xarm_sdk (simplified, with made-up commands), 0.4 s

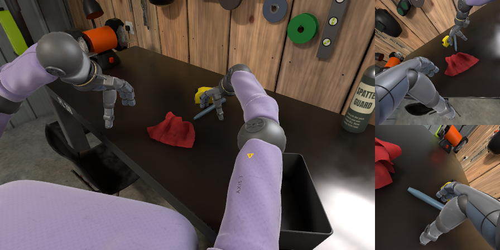R 772 -140 916, 3 3 -100, 68 73 5, 83, tips 17 -11 104, 26 92 107, 7 92 107. L 475 49 1080, 0 0 -100, -100 0 0, 83, tips 17 11 104, 26 -92 107, 7 -92 107. Camera 59 -247 1382, 77 22 -59, 25 -97 -4
right.set_servo_cartesian([771.8, -139.7, 915.9, 177.4, 0.0, 136.8])
right.set_gripper_position(850)
right.move_thumb(16.7, -10.8, 104.2)
right.move_index(26.3, 91.8, 106.6)
right.move_middle(7.2, 91.8, 106.6)
left.set_servo_cartesian([475.3, 48.7, 1080.3, 179.8, 0.1, -90.0])
left.set_gripper_position(850)
left.move_thumb(16.8, 10.8, 104.2)
left.move_index(26.3, -91.8, 106.5)
left.move_middle(7.2, -91.8, 106.5)

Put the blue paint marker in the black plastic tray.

right.set_servo_cartesian([771.4, -139.9, 912.7, 177.4, 0.0, 136.8])
right.move_index(26.3, 91.7, 106.6)
right.move_middle(7.2, 91.7, 106.6)
left.set_servo_cartesian([475.2, 48.6, 1080.3, 179.7, 0.1, -90.0])
